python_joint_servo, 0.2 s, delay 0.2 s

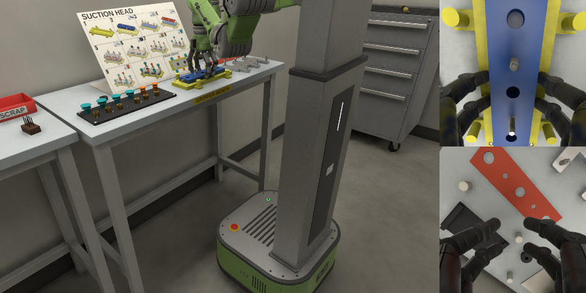R joints -1 1 64 45 124 142 -12, 548 -188 956, -1 0 -100, -74 68 0, 27, tips 18 -22 146, 18 21 146, -18 21 146, -18 -21 146. L joints -26 -31 59 82 124 143 150, 374 57 890, 0 0 -100, -100 -1 0, 54, tips 18 35 147, 18 -34 146, -18 -35 147, -18 35 146. Torso joints 759. Base. Camera -509 877 1258, 60 -62 -51, -72 -69 -2
right.servo_j([-0.023, 0.012, 1.122, 0.783, 2.166, 2.484, -0.205])
right.gripper.move(0.027)
right.move_thumb(0.018, -0.022, 0.146)
right.move_index(0.018, 0.021, 0.146)
right.move_middle(-0.018, 0.021, 0.146)
right.move_ring(-0.018, -0.021, 0.146)
left.servo_j([-0.449, -0.534, 1.022, 1.438, 2.161, 2.488, 2.623])
left.gripper.move(0.054)
left.move_thumb(0.018, 0.035, 0.147)
left.move_index(0.018, -0.034, 0.146)
left.move_middle(-0.018, -0.035, 0.147)
left.move_ring(-0.018, 0.035, 0.146)
torso.move(0.759)
base.move(0.000, 0.000, 0.000)

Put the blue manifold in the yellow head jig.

right.servo_j([-0.144, 0.470, 0.710, 0.636, 2.318, 2.282, 0.061])
right.move_index(0.018, 0.021, 0.147)
right.move_middle(-0.018, 0.021, 0.147)
right.move_ring(-0.018, -0.021, 0.147)
left.servo_j([-0.449, -0.572, 1.115, 1.423, 2.094, 2.574, 2.556])
left.gripper.move(0.069)
left.move_thumb(0.018, 0.044, 0.147)
left.move_index(0.018, -0.044, 0.146)
left.move_middle(-0.018, -0.042, 0.146)
left.move_ring(-0.018, 0.043, 0.146)
